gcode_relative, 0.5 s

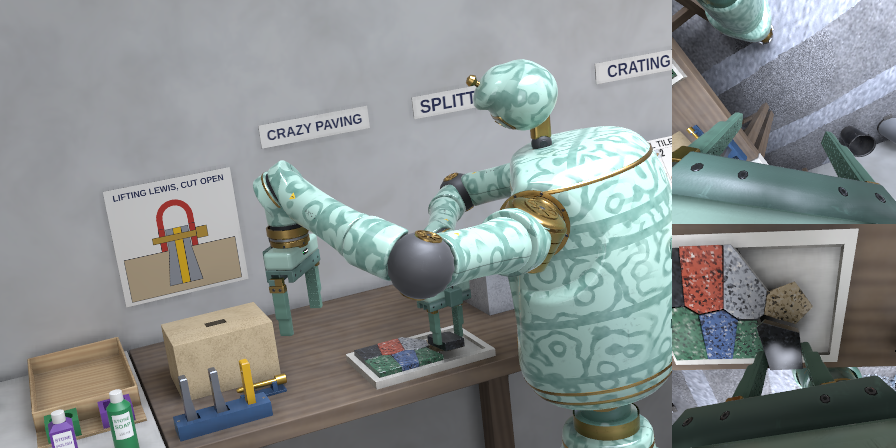R 329 -87 860, 1 0 -100, -60 -80 -1, 47. L 416 422 1107, 0 0 -100, 0 100 0, 110. Base. Camera -211 1687 1608, 38 -89 -25, -92 -36 -14

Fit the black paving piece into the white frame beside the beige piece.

T1 G91 G1 X2.9 Y-1.1 Z-11.1 A0.0 B0.0 C0.0 S36.9
